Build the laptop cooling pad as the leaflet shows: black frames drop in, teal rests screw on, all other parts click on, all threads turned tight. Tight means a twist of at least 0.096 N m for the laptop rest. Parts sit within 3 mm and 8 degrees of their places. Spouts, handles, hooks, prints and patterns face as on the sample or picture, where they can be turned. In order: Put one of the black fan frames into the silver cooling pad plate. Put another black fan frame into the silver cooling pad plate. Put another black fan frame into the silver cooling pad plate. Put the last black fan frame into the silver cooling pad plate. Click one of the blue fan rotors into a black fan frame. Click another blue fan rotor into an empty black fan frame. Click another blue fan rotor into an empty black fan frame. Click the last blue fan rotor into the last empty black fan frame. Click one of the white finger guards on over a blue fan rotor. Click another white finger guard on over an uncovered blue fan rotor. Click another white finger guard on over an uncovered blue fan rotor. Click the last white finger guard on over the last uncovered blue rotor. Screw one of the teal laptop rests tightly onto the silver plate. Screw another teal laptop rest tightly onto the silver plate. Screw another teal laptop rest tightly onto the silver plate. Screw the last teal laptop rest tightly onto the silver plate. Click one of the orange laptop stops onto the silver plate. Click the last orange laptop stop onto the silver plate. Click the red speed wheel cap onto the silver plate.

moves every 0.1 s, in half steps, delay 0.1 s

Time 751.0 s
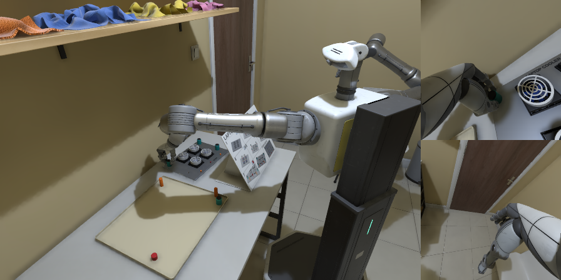C529 R697614623500600500455500589104t509490633i525612635m507613635r489613631e762614551 L435695542500600500587500450020t515469634i525430636m506435634r489454562e471596458

Lt500500499i500499500
L502494500t500502500i500497500m500497500
L502480500t499506500i500493500m500491500r500501503
L504464498500498500500t499508500m501489500r500501506
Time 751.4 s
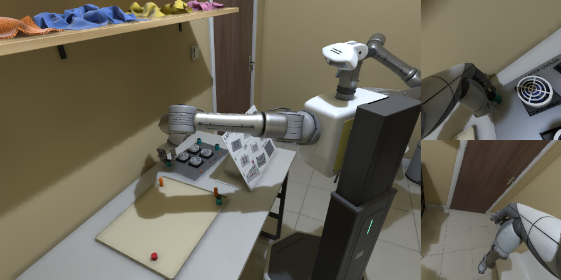C529 R697614623500600500455500589104t509490633i525612635m507613635r489613631e762614551 L435694542500600500587500450025t515471634i525428636m506432634r489455562e471596458

L514456486500488500500t499505500i500496499m501492501r500502507
L524456470500476500500t500501500m501497501r500501506
L534466460500460500500
L538478454498444498500r500500502
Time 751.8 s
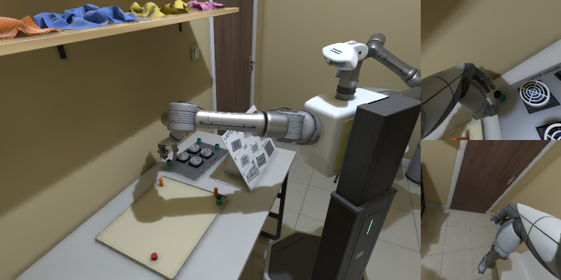C529 R697614623500600500455500589104t509490633i525612635m507613635r489613631e762615551 L438686538500600501592501461037t514476634i525423635m507423635r489457569e472591454

L538488454498434498500e500492516
L536492458498432500500i500501500r500500501e498496524
L536494460498432500500e498498530
L534496460498434500500e498502532
